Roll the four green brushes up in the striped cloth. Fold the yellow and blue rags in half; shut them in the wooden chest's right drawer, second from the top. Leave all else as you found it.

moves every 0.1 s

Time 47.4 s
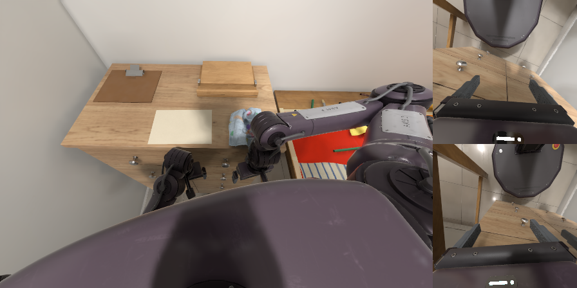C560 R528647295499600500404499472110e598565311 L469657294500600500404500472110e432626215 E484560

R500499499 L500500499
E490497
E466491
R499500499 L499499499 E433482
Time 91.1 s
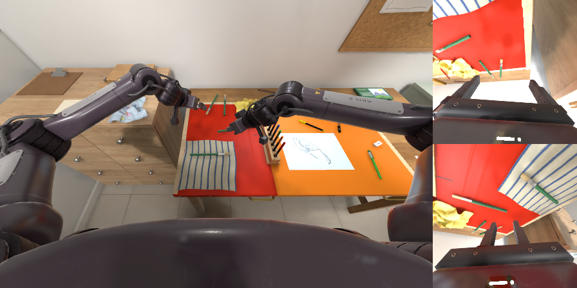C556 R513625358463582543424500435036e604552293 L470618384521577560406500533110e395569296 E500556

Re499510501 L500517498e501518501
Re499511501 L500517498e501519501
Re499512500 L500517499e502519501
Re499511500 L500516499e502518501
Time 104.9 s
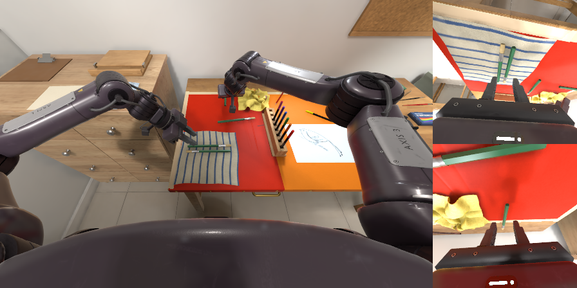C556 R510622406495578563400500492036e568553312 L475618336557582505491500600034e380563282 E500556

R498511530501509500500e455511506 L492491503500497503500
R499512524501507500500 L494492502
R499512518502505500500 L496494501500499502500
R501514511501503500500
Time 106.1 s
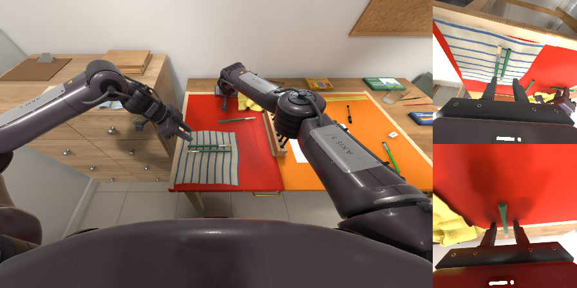C556 R509635421503577564400501505036e543563313 L472614337554584507487499599034e380561282 E500556

hold
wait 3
R502499497
R503498496 L501500498
hold
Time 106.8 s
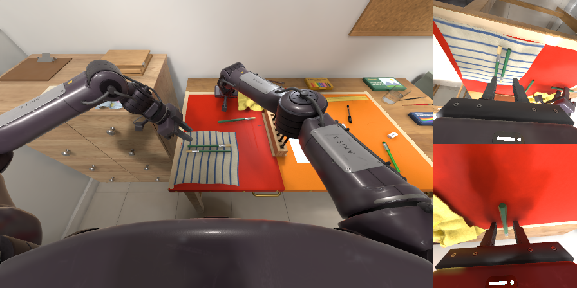C556 R509635421503577564400501505036e545563313 L472614337554584507487500599034e380561282 E500556

hold
L501499499
hold
R501500498500500500497
R501500498500500500497
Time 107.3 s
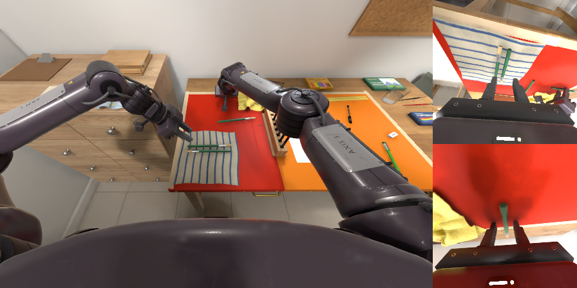C556 R509635421503577564400501505036e545563313 L472614337554584507487500599034e380561282 E500556

hold
R502499497
R502499497500500500497
R502499498500500500497
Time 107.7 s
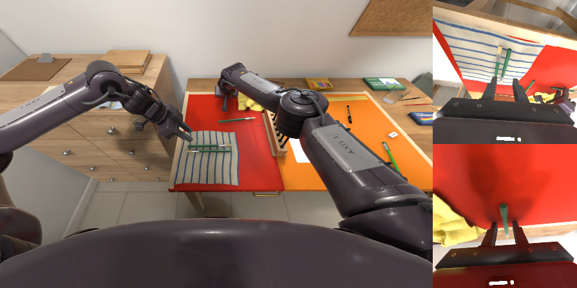C556 R509635421504577564400501505033e545563313 L472614337554584507487499599034e380561282 E500556

hold
R501499497501500500497
hold
R502498498500500501497
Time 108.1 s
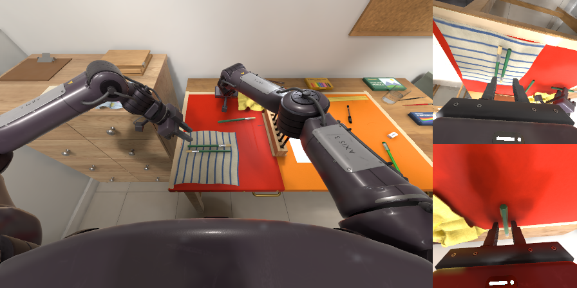C556 R509635421504576565400501505027e545563313 L472614337554584507487499599034e380561282 E500556

hold
R501499498500500500497
hold
R501499497500500500497
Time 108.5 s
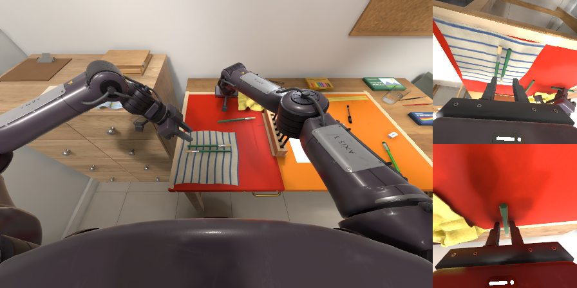C556 R509635421503576564400500505021e545563313 L472614337554584507487499599034e380561282 E500556

hold
R502498498500500500497
hold
R501499498500500500497
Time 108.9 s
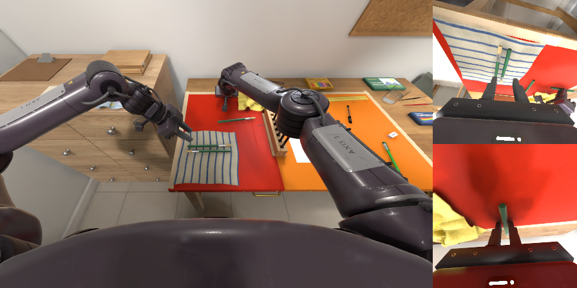C556 R510635421503577564400501505015e545563313 L472614337554584507487499599034e380561282 E500556

hold
R501499497500500500497
R501498496
R501495495
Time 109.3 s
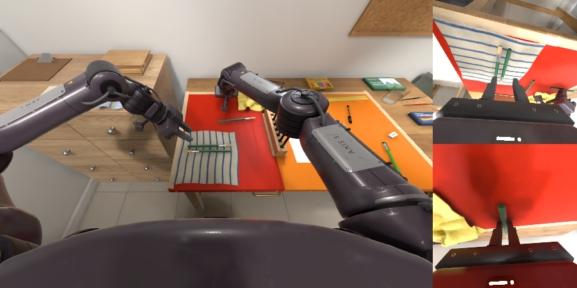C556 R509635420503577564400501505011e545563313 L472614337554584507487499599034e380561282 E500556

R501491492501500501497
R500488488
R500486486500498500500
R498485483500495500500 L501499499
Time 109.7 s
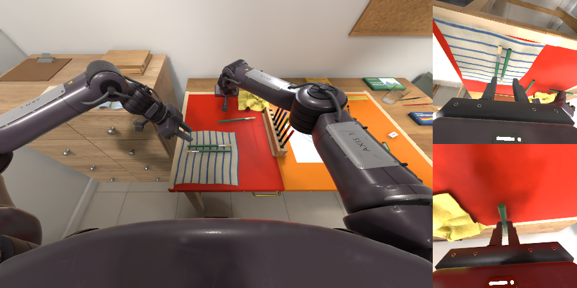C556 R509630416502576565400500503011e554560314 L472614337554584507487499599034e380561282 E500556

R498487479500493500500
R498489477500490500500e528490498
R498493476499487500500e528491497
R498495475499485500500e529495495
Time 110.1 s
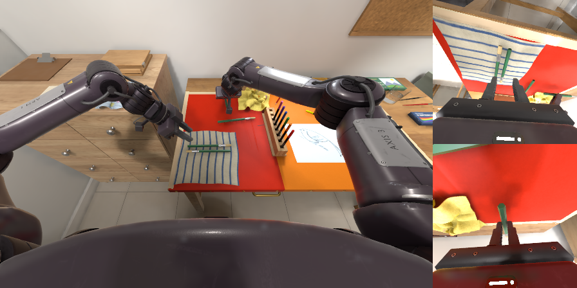C556 R508625407493576564401500488011e567555313 L472614337554584507487500599034e380561282 E500556

R497497474500484501500e530497493
R497498473500484501500e527495492
R498498472500483500500
R498498472500483500500
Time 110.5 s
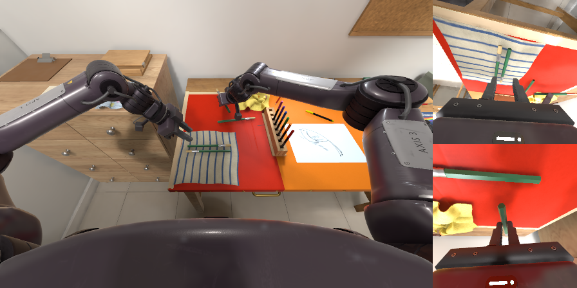C556 R506625395477576560407500464011e581553309 L472614337554584507487499599034e380561282 E500556

R498498473500484500500
R497498473500484500500
R497498473500483500500
R498498472499483500500e515496492
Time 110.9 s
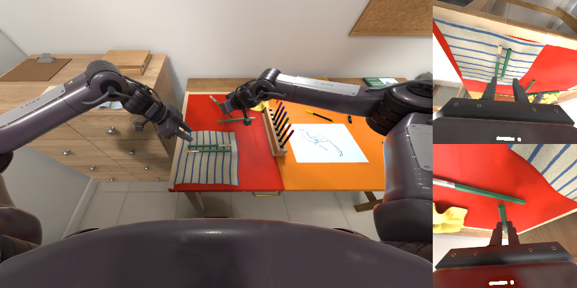C556 R505624383462576552419501441011e590552304 L472614337554584507487500599034e380561282 E500556

R498498472499483501500e514494491
R497498472500483501500e514499491
R496499471500483500500e510501493
R494500470500484500500e508498494
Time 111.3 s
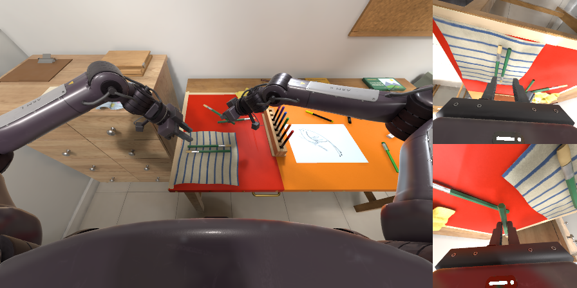C556 R503624371450576540437500422011e597551300 L472615337554584507487499599034e380561282 E500556

R493502470500484500500
R493500470500483500500
R492501469500483500500
R492502469500483500500
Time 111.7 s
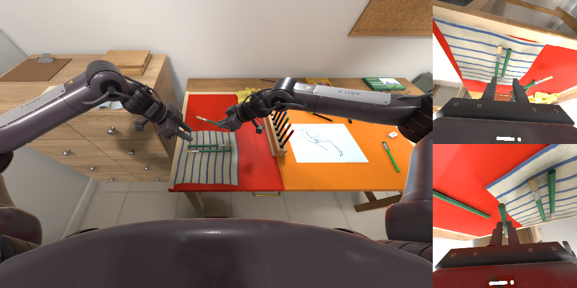C556 R500624358441576527459500409011e600550297 L472614337554584507487499599034e380561282 E500556

R492503469499483500500
R493502469500484500500e499496500
R493502470500484500500
R494502473500485500500
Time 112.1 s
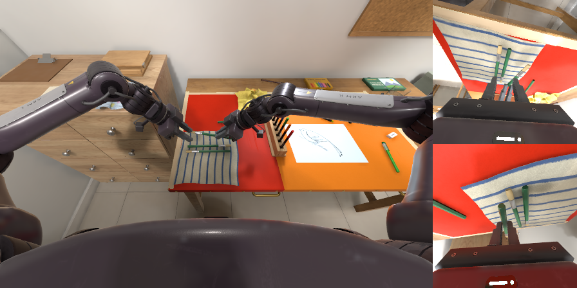C556 R497626344436577511484500401011e601549297 L472615337554584507487499599034e380561282 E500556

R495505476500488500500
R496506481500491500500
R497507486500493500500
R498507492500495500500
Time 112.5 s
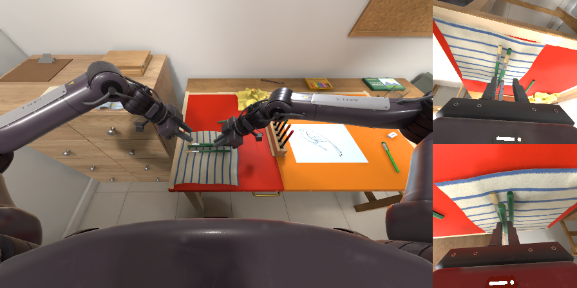C556 R495629336436577501499500400011e600550297 L472615337554584507487500599034e380561282 E500556

R499507496
R500506498
R501504499
hold
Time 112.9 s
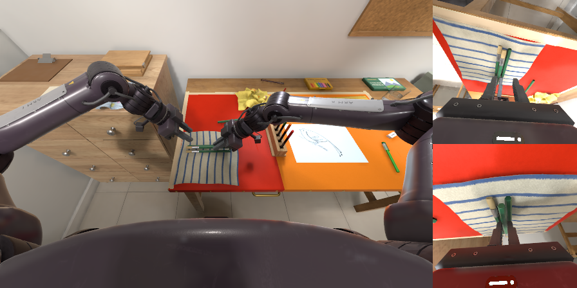C556 R494632335436577499501500400011e600551298 L472615337554584507487499599034e380561282 E500556

hold
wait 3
R500499500
R500499501
hold
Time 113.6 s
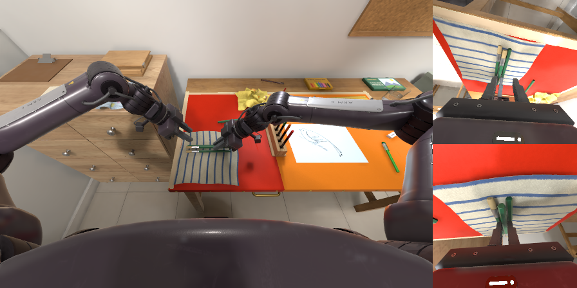C556 R494632335436577500501500400011e599551298 L472615337554584507487499599034e380561282 E500556

R500500499
hold
R500499499500500500509
R500499499
hold
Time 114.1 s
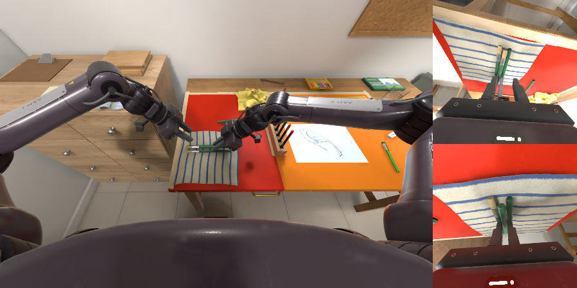C556 R494632336436577499501500400015e599552298 L472615337554584507487499599034e380561282 E500556

hold
hold
hold
R501498499 L503500503
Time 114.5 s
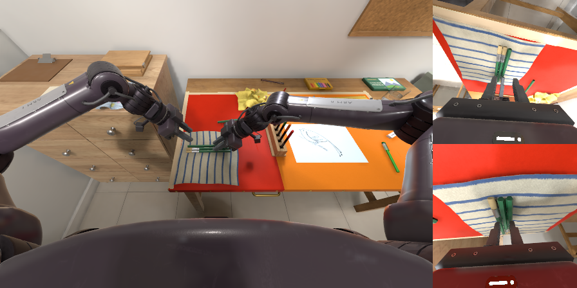C556 R494632335436577499501500400020e599552298 L472615337554584507487499599034e380561282 E500556

R503496499 L505500508
R504493500 L508501513
R505491499 L510502516
R506489499 L512502521
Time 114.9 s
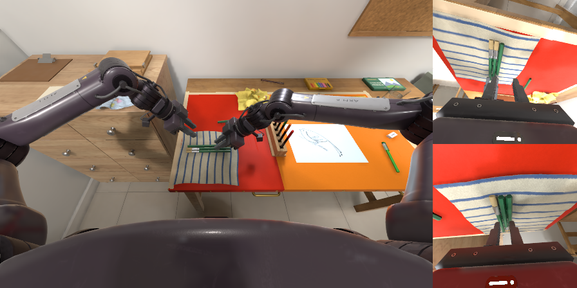C556 R496629335436577500501500400020e601550297 L476616344554584507487500599034e384562287 E500556

R507488499 L515502525
R508488498 L518503526
R509488497500500499505 L520504525
R511489495500499498500 L524505524
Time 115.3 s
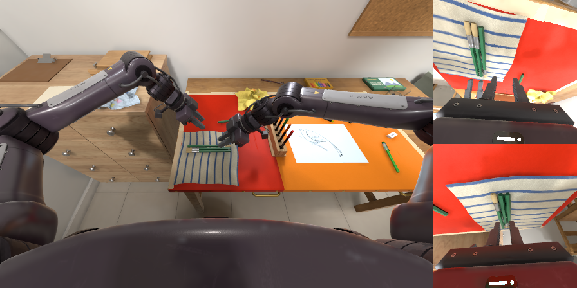C556 R500624335437577499501500400020e604548294 L484618356554584507488500599034e394562296 E500556

R512490493500499497500e503489495 L527505524500499499500
R513491492500500496500 L530506523
R514491491500500495500 L532508521501499499500
R515491490500500494500 L534508521501499499500e536498517
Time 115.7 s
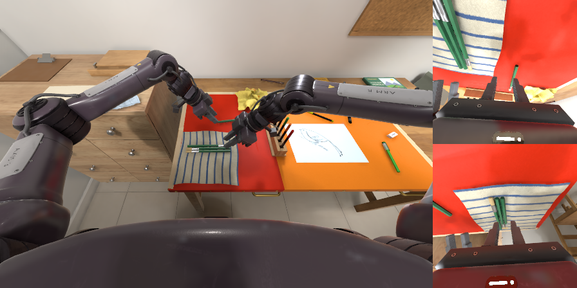C556 R506619331442581499501500400025e606543291 L498621366555583507487500599034e407563305 E500556

R515491490500500494500 L534508520
R513493491500500495500 L531508518501499499500
R511494492500500496500 L527510515
R508495493500500496500 L521511511
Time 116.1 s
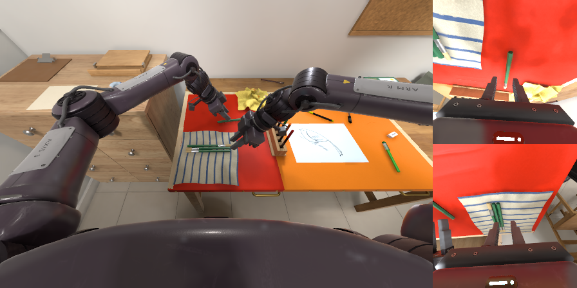C556 R511616328448585500501500400025e609540287 L511625375556583508486500599034e423563311 E500556

R505496495 L516512507500500499500
R503497497 L509513504
R501498498500500499500 L505514501
L503512499
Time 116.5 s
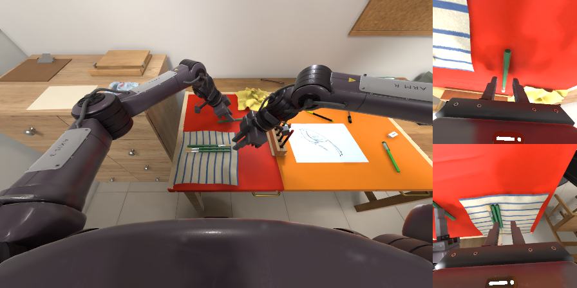C556 R513616327450586499501500400025e609540286 L515632377556582507486501599034e430565312 E500556

L502510499
L500507499
L500505498
hold
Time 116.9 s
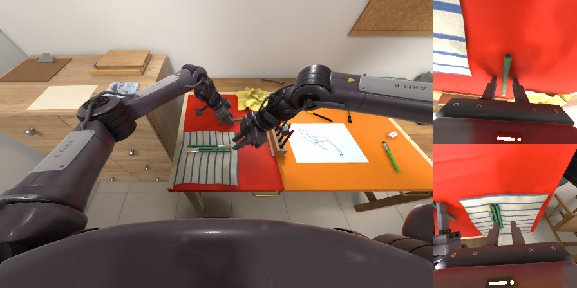C556 R513616327450586499501500400025e609539286 L516635376556582508486501599034e432567312 E500556

L499500499
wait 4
R498500499
L498499498
hold
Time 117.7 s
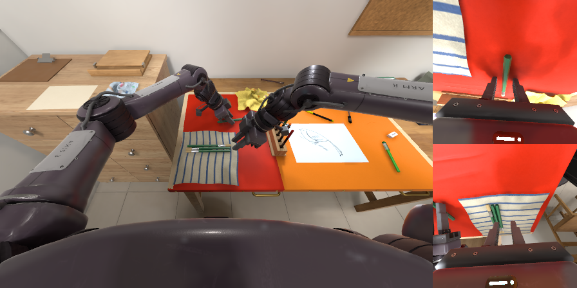C556 R512616327450586499501500400025e609540287 L516635377556582508486500599034e432567312 E500556

hold
hold
L499499499501500500497
L499499499501500500497
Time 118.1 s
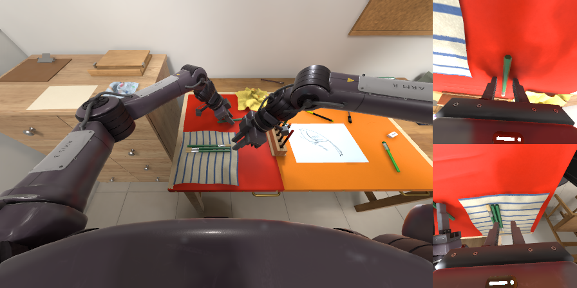C556 R512616327450586499501500400025e609540287 L516635376556582508486500599034e431567312 E500556

hold
hold
hold
L499499499500500500497
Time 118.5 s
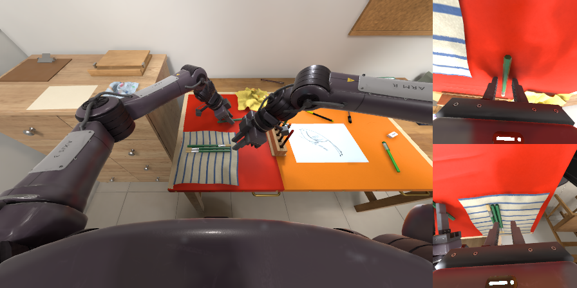C556 R512616327450586499501500400025e609540287 L516635377556582508486500599028e431567312 E500556

hold
L499499498500500500497
hold
L499499499500500500497
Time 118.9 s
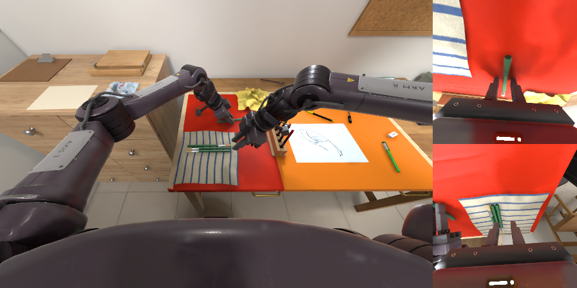C556 R512616327450586499501500400025e609540287 L516635376556582508486500599022e431567312 E500556

hold
L499499499500500500497
hold
L499499498500500499497
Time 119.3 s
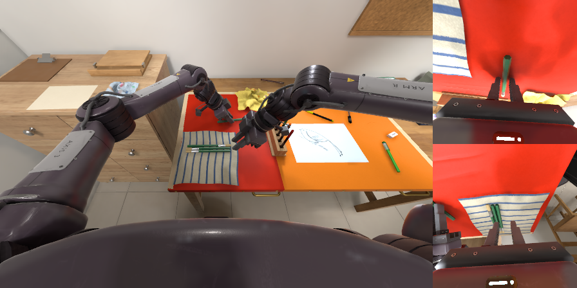C556 R512616327450586499501500400025e609540287 L516635377556582508486500599016e431567312 E500556

hold
L499499499500500500497
hold
L500499499500500500497
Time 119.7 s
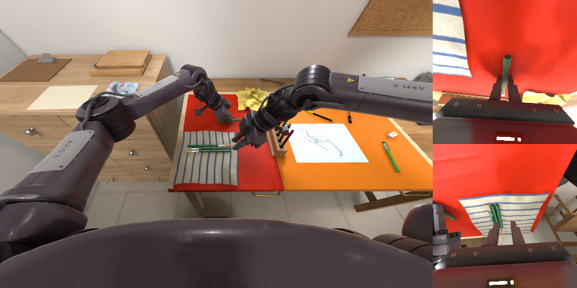C556 R512616327450586499501500400025e609540287 L516635377557582508486500599012e431567312 E500556

hold
L499499498500500500497
hold
hold
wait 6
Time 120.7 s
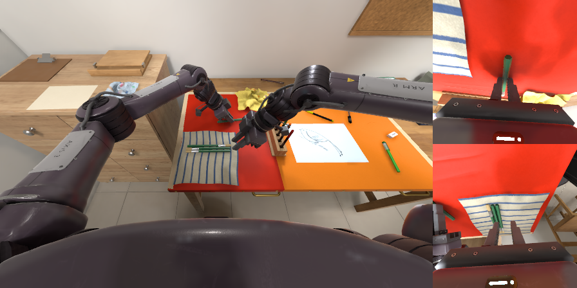C556 R512616327450586499501500400025e609540287 L516635376557582508486500599011e431567312 E500556

L497496497
L494493496
L492489494
L490487491
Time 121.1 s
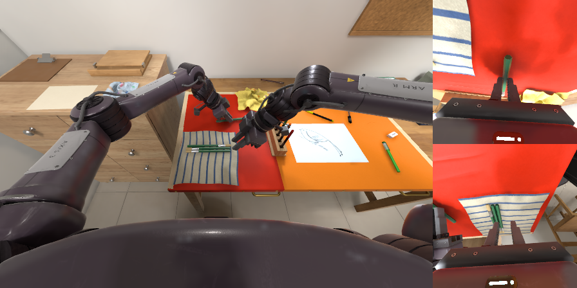C556 R512616327450586499501500400025e609539286 L514632375557582508486500599011e428566311 E500556

L486486486
L482486482501501500500
L479489477500502500500
L477491473500503499500
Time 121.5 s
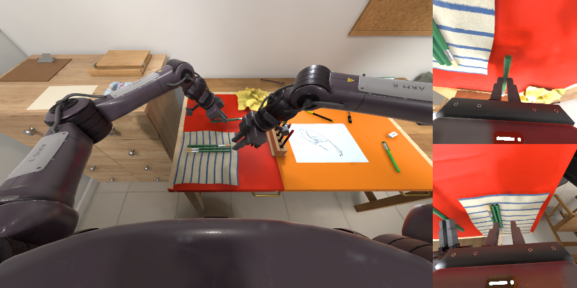C556 R512616327450586499501500400025e609540287 L506627368556582508487500599011e416566308 E500556

L475494470500504499500e467500487
L473496467500505500500
L473498466500505500500
L473498466499504500500
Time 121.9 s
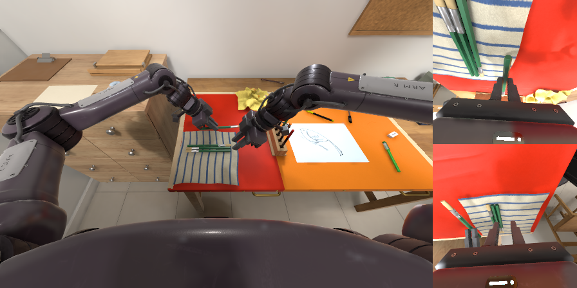C556 R512615327450586499501500400025e609539287 L495625354557582505493499600011e400566301 E500556

L476500468499504500500
L479502472
L483504476500502500500
L487506480500502500500
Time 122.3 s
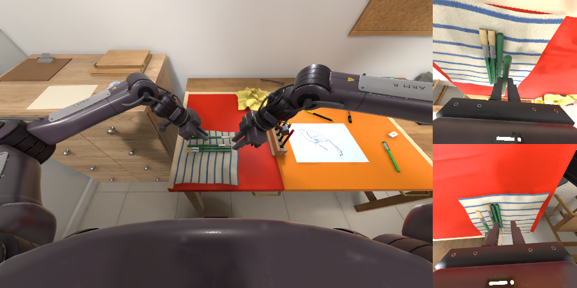C556 R513615327450586499501500400025e609539287 L486626342557582502497499600011e389567292 E500556

L492508485
L495509490
L497508494
L499506497
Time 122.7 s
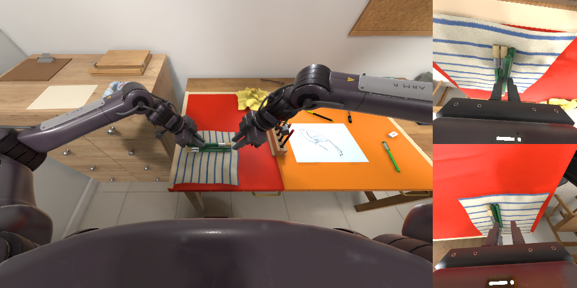C556 R513615327450586499501500400025e609539287 L483629337557582501499500600011e386568288 E500556

L500504499
L500503499
hold
hold
